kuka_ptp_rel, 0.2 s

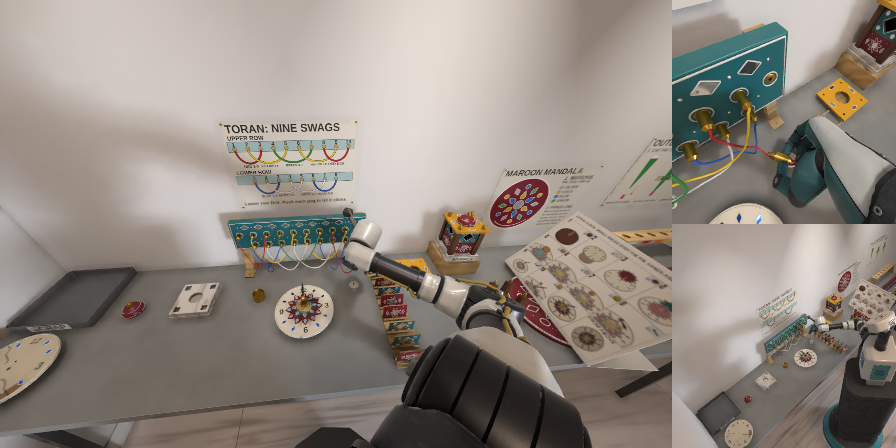R joints -6 58 108 33 -81 125, 432 -510 147, 47 28 -84, -8 -93 -36, 2, tips 18 34 106, 18 57 108, 6 45 63, -10 43 56, -22 42 51. Torso joints 417. Base. Head -45 35. Camera 55 -68 717, 58 -58 -58, -71 -71 0

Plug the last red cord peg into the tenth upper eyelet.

PTP_REL {A1 2.40, A2 4.20, A3 -0.60, A4 5.80, A5 -5.08, A6 12.99}
GRIP(0.0)
SET_thumb({thumb_x 1.0, thumb_y 2.0, thumb_z -1.0})
SET_index({index_x 0.5, index_y -1.0, index_z -0.6})
